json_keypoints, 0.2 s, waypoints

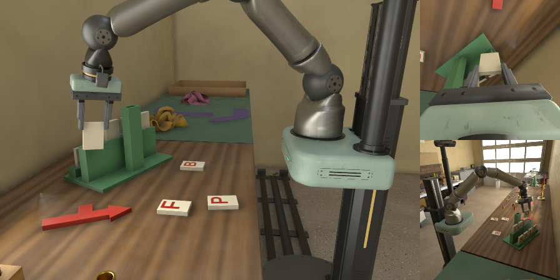R 647 249 181, 23 -12 -97, 79 60 12, 49. Base. Camera 275 971 374, 10 -95 -30, -99 -11 0
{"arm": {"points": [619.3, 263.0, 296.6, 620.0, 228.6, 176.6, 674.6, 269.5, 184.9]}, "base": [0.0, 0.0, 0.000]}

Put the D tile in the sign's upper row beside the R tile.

{"arm": {"points": [640.6, 228.7, 307.5, 654.0, 189.8, 191.1, 684.0, 240.6, 192.5]}, "base": [0.0, 0.1, 0.000]}
